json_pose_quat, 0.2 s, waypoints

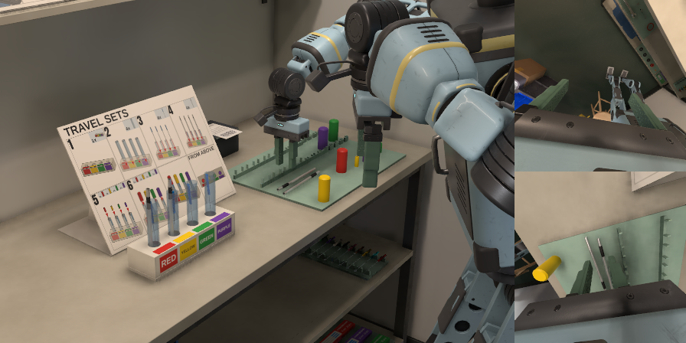R 414 -392 82, -1 1 -100, 82 -58 -2, 30. L 279 323 382, 0 0 -100, 0 -100 0, 110. Base. Camera 384 1348 807, 5 -92 -40, -100 -6 1
{"right": {"position": [0.414, -0.392, 0.082], "rotation": [0.008, -0.888, -0.460, 0.003], "gripper": 0.030}, "left": {"position": [0.279, 0.323, 0.382], "rotation": [0.001, -1.000, 0.000, -0.001], "gripper": 0.110}, "base": [0.000, 0.000, 0.000]}

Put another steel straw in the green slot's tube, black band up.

{"right": {"position": [0.414, -0.401, 0.074], "rotation": [0.003, -0.884, -0.468, 0.003]}, "left": {"position": [0.280, 0.324, 0.381], "rotation": [0.001, -1.000, 0.000, 0.000]}}
